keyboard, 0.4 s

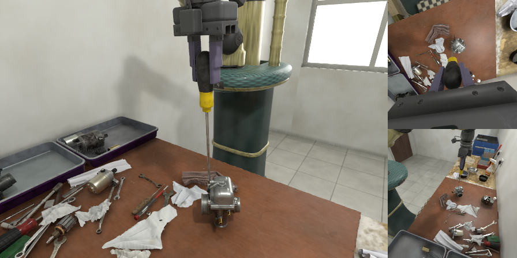R 21 88 445, 3 100 -1, 75 -3 -67, 33. Camera 437, -1 41 91, 100 3 0

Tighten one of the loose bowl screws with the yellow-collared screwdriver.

> s2 i1 e32 x10
